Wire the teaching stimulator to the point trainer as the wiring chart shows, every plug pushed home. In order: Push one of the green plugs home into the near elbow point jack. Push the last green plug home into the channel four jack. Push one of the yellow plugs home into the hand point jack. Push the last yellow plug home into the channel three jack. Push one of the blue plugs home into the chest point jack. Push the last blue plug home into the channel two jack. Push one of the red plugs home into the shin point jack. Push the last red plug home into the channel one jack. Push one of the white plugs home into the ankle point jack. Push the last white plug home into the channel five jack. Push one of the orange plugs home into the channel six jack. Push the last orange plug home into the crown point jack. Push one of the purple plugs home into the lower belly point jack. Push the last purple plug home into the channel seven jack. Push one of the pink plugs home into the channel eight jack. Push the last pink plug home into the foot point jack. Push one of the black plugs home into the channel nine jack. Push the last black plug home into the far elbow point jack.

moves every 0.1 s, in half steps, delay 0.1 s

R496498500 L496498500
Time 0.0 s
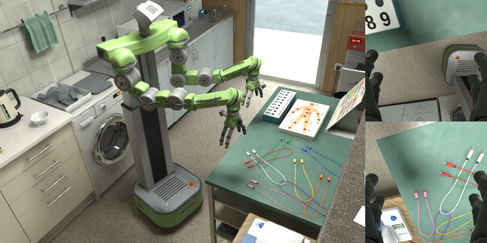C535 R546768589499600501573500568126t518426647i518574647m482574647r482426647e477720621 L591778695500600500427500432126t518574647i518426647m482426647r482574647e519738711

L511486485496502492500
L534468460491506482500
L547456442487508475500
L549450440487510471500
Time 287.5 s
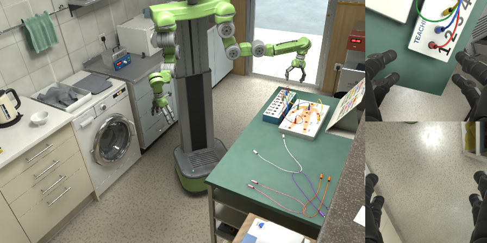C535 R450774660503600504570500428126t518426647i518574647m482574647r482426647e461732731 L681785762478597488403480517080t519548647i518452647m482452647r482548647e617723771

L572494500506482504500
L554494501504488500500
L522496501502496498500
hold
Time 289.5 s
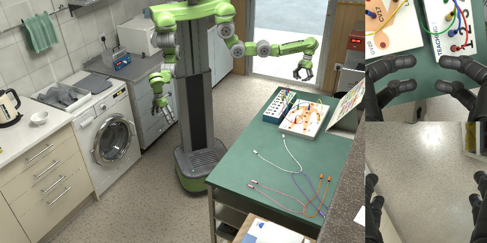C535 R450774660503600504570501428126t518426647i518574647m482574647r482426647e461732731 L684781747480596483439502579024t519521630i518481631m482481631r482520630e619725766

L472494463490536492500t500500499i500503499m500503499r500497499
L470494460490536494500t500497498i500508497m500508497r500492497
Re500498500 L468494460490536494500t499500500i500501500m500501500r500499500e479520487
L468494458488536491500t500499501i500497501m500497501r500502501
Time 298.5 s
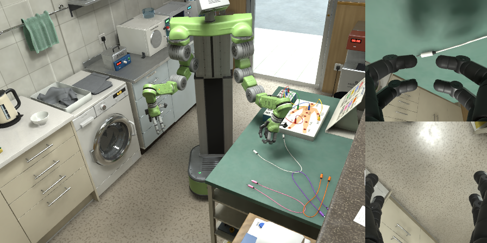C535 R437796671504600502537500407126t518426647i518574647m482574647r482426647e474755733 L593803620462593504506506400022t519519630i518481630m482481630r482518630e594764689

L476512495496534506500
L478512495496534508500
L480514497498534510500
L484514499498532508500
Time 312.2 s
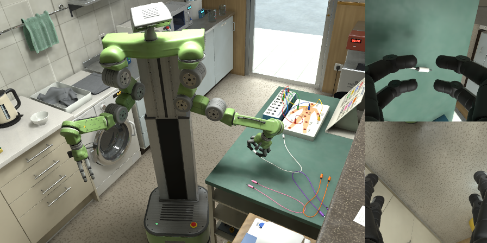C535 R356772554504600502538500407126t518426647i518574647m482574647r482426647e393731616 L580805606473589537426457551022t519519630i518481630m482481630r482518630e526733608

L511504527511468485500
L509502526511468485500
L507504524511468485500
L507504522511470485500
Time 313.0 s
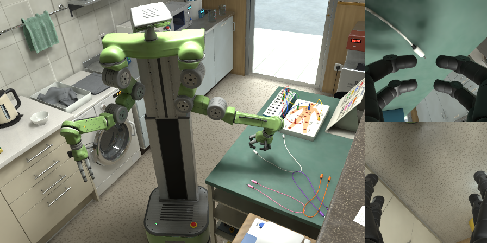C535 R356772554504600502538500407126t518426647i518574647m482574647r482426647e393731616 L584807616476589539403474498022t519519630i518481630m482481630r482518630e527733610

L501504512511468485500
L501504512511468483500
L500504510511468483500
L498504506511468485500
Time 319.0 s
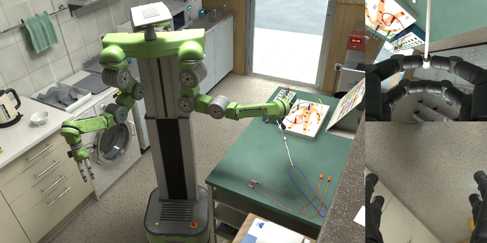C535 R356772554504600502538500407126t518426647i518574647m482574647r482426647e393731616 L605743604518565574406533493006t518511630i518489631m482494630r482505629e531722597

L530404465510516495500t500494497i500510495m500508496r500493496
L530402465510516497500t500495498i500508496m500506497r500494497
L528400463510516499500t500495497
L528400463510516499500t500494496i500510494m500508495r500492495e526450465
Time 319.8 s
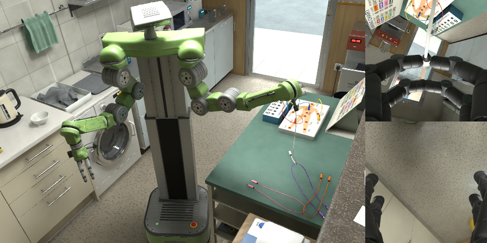C535 R357772554504600502538500407126t518426647i518574647m482574647r482426647e393731616 L619702588535553577407532520006t518511630i518489631m482494630r482505630e544702582

L522402459516518507500r500486491
L520402461518518509500i500517489
L520400459519520513500
L518402461521522515500
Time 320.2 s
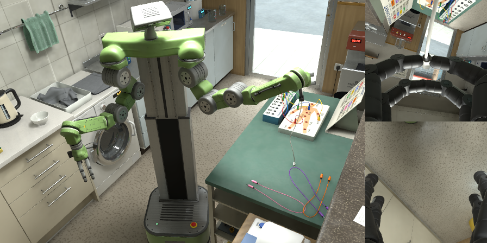C535 R357772554504600502538500407126t518426647i518574647m482574647r482426647e393731616 L624680578541546579409521535006t518511630i518489631m482494630r482505629e549688573

Re500502500 L516402461523524515500e514444463
L512408463521520515500
L508416468515516511500
Re500502498 L503438478510512506500e507468476
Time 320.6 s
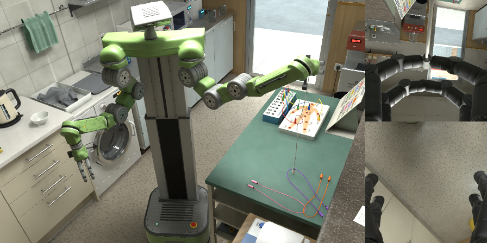C535 R357772554504600502538500407126t518426647i518574647m482574647r482426647e393731616 L628657568548539579414502551006t518511631i518489631m482494630r482505629e551672566

L498472492
hold
Lt500493496i499512493m500510494r500491495
Lt500495497i499509495m500506496r500494497
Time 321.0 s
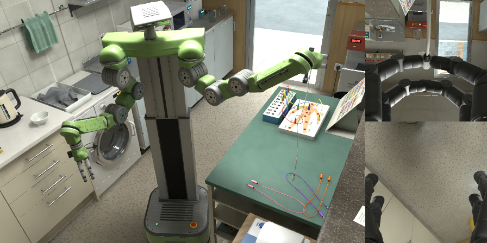C535 R356772554504600502538500407126t518426647i518574647m482574647r482426647e393731616 L628654567549538579415500553006t518511631i518489631m482494630r482505629e552672564

hold
Li499509495
Li499509495m500507496
hold
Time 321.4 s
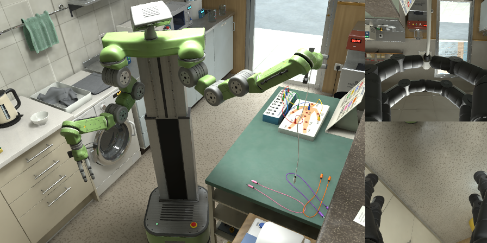C535 R357772554504600502538500407126t518426647i518574647m482574647r482426647e393731616 L628654567549538579415500553006t518511631i518489631m482494630r482505630e552672564

hold
hold
hold
hold
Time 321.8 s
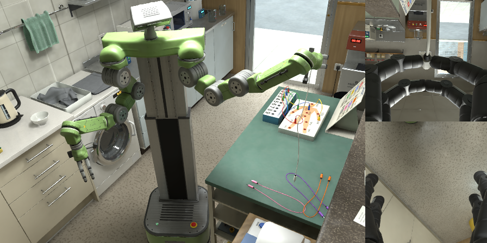C535 R357772554504600502538500407126t518426647i518574647m482574647r482426647e393731616 L628654567549538579415500553006t518511631i518489631m482494630r482505630e552672564

hold
hold
hold
hold
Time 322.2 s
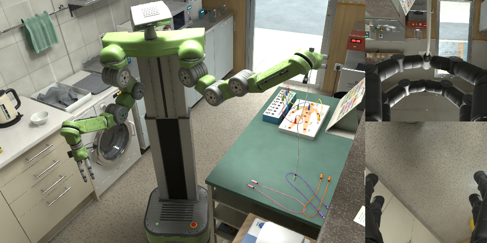C535 R357772554504600502538500407126t518426647i518574647m482574647r482426647e393731616 L628654567549538579415500553006t518511631i518489631m482494630r482505630e552672564

Li499509495
Li499509495
Li499509495
Li499509495
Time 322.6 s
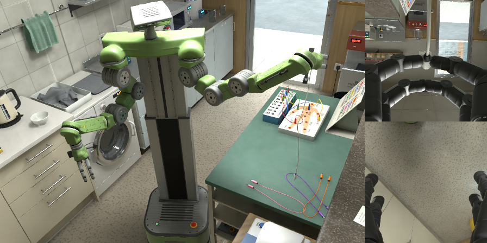C535 R357772554504600502538500407126t518426647i518574647m482574647r482426647e393731616 L628654567549538579415500553006t518511631i518489631m482494630r482505630e552672564

Li499509495
Li499509495
Li498509495
Li498509495
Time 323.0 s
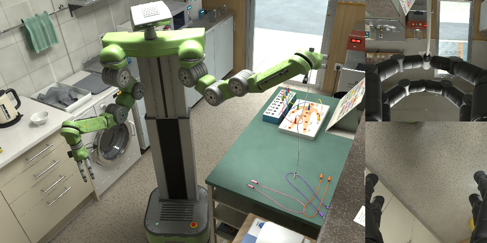C535 R357772554504600502538500407126t518426647i518574647m482574647r482426647e393731616 L628654567549538579415500553006t518511631i518489631m482494630r482505630e552672564

Li498509495
Li498509495
Li498509495
Li498509495
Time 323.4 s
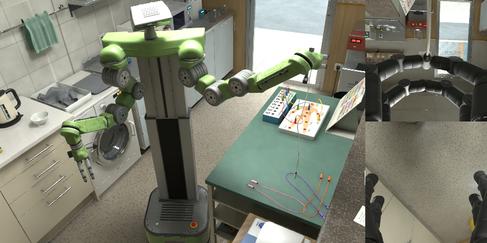C535 R357772554504600502538500407126t518426647i518574647m482574647r482426647e393731616 L628654567549538579415500553006t518511631i518489631m482494630r482505630e552672564

Li498509495
Li498509495
Li498509495
Li498509495
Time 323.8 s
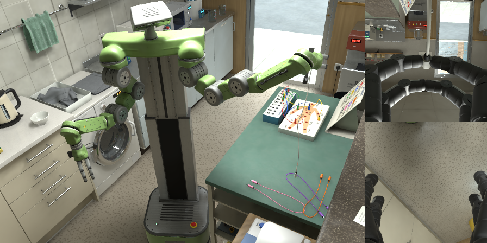C535 R357772554504600502538500407126t518426647i518574647m482574647r482426647e393731616 L628654567549538579415500553006t518511631i518489631m482494630r482505630e552672564

Li498509495
Li498509495
Li498509495
Li498509495
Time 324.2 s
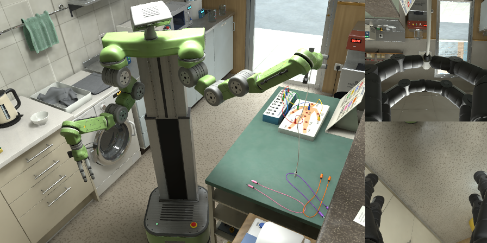C535 R357772554504600502538500407126t518426647i518574647m482574647r482426647e393731616 L628654567549538579415500553006t518511631i518489631m482494630r482505630e552672564

Li498509495
Li498509495
Li498509495
Li498509495
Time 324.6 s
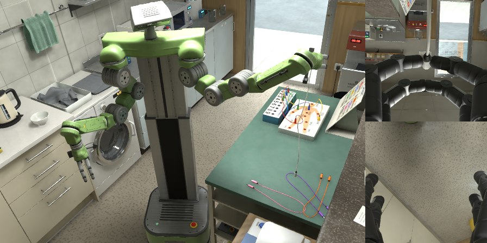C535 R357772554504600502538500407126t518426647i518574647m482574647r482426647e393731616 L628654567549538579415500553006t518511631i518489631m482494630r482505630e552672564

Li498509495
Li498509495
Li497509495
Li497509495
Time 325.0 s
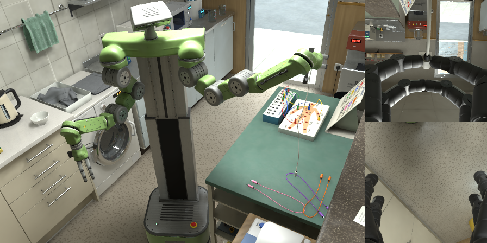C535 R357772554504600502538500407126t518426647i518574647m482574647r482426647e393731616 L628654567549538579415500553006t518511631i518489631m482494630r482505630e552672564

Li497509495
Li497509495
Li497509495
Li497509495
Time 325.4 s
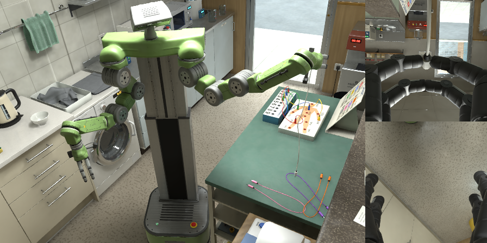C535 R357772554504600502538500407126t518426647i518574647m482574647r482426647e393731616 L628654567549538579415500553006t518511631i518489631m482494630r482505630e552672564

L488500507i497509495
L469506514i497509495
L455516528i497509495
L448528545494500498500t501494497i497510494m500508495r500493496
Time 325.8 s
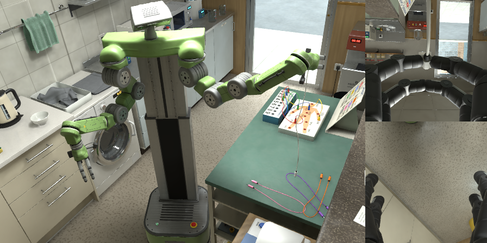C535 R357772554504600502538501407126t518426647i518574647m482574647r482426647e393731616 L622657571550538578416501554006t518511631i518489631m482494630r482505630e549679565

L461540564488500495500t501493496i497512493m500510494r500491495
L490548582482500495500t500492496i497513492m500511494r500490494
L519550591478500493500t500491495i497515491m500513492r500488493
L538550590478500493500t500490494i497516490m500514491r500487492
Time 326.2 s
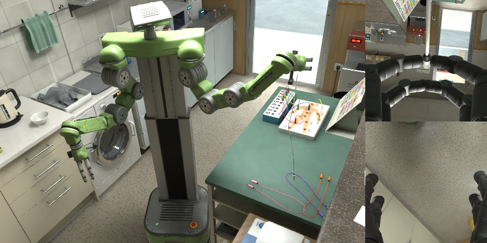C535 R356772554504600502538500407126t518426647i518574647m482574647r482426647e393731616 L621666585553544572417511554006t519511631i518489631m482494630r482505630e548694575

L544546588480498495500i497517489r500486491
L544542586482498495500i497517489m500514491
L542538586482500495500i497517489
L540536588482500495500i497517489
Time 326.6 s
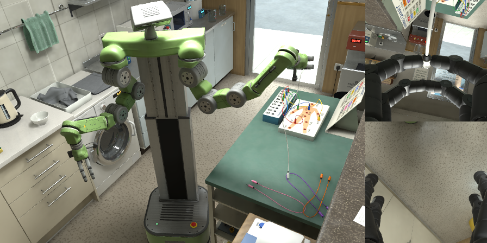C535 R357772554504600502538500407126t518426647i518574647m482574647r482426647e393731616 L631677604554552566417522551006t519511631i518489631m482494630r482505629e552701588

L537534592482500495500i497517489
L535532596482500495500i497517489
L531530600486500495500i497517489
L525528601490500498500i497517489
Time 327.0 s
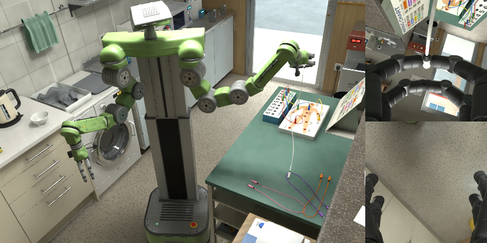C535 R356772554504600502538500407126t518426647i518574647m482574647r482426647e393731616 L640685624556558559418531548006t519511631i518489631m482494630r482505629e555705601

L520532577488502499500i497517489
L513544529478502499500i497517489
L503558486470502501500t500491494i497515490m500513492r500488492
L494568458468502502500t500492495i497513492m500511493r500490494
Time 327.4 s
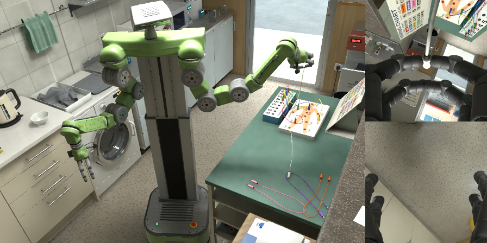C535 R357772555504600502538500407126t518426647i518574647m482574647r482426647e393731616 L644697631557568546418539542006t519511631i518489631m482494630r482505629e555709609

L491572443470500504500t500491495i497515491m500512493r500489493
L489574437474500505500t499490494i497516490m500514491r500487492
L487572435476500505500i498517489r500487491
L485570435476500505500i498517489
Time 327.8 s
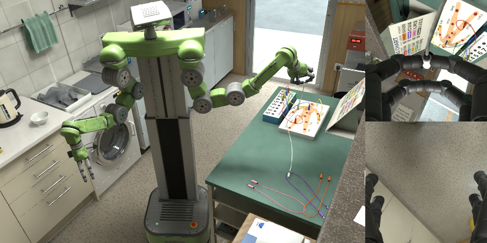C535 R357772554504600502538500407126t518426647i518574647m482574647r482426647e393731616 L641712618554577534417543535006t518511631i518489631m482494630r482505629e550714608

L485570435476500505500i498517489
L483570433478500505500i498517489
L483568431480500505500i497515490m500513492r500488492
L483566431480500505500t501491495i497514491m500512493r500489493e483530489
